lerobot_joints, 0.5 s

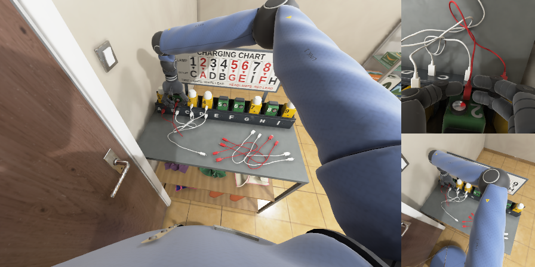R joints 98 -1 -111 73 -72 14 77, 826 174 99, -1 0 -100, 4 100 0, 16, tips 0 -20 158, 15 18 159, -15 19 159. Torso joints 704. Base. Camera 134 1 713, 62 2 -79, 3 -100 0
{"j1.pos": 98.4, "j2.pos": -1.0, "j3.pos": -111.3, "j4.pos": 72.9, "j5.pos": -72.0, "j6.pos": 14.4, "j7.pos": 76.9, "grip.pos": 11, "thumb_x.pos": 0.0, "thumb_y.pos": -20.5, "thumb_z.pos": 158.1, "index_x.pos": 15.2, "index_y.pos": 18.0, "index_z.pos": 159.0, "middle_x.pos": -15.2, "middle_y.pos": 18.8, "middle_z.pos": 159.4, "t1.pos": 703.9, "forward.pos": 0.0, "left.pos": 0.0, "turn_left.pos": 0.0}

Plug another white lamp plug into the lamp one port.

{"j1.pos": 98.4, "j2.pos": -0.9, "j3.pos": -111.2, "j4.pos": 73.1, "j5.pos": -72.0, "j6.pos": 14.4, "j7.pos": 77.0, "grip.pos": 18, "thumb_x.pos": 0.0, "thumb_y.pos": -25.9, "thumb_z.pos": 158.7, "index_x.pos": 15.2, "index_y.pos": 24.5, "index_z.pos": 160.2, "middle_x.pos": -15.2, "middle_y.pos": 25.3, "middle_z.pos": 159.9, "t1.pos": 703.9, "forward.pos": 0.0, "left.pos": 0.0, "turn_left.pos": 0.0}
